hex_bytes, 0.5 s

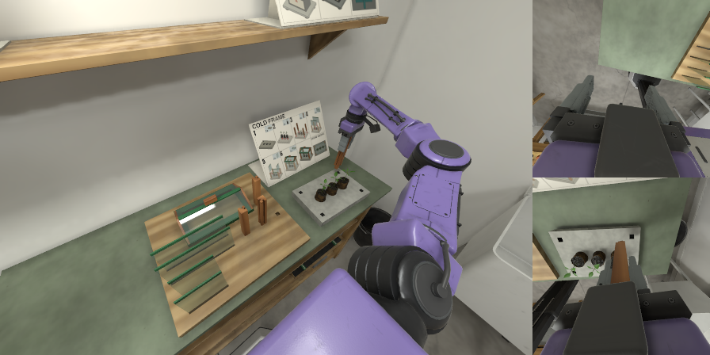R 325 479 643, -1 100 0, 76 1 65, 27. L -563 305 -65, 0 100 0, 80 0 60, 94. Base. Head -37 46. Camera 685, 0 72 70, 100 0 0

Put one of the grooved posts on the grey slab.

7F48E99BA8037FC90EFFF800800800800800800000800800800800800
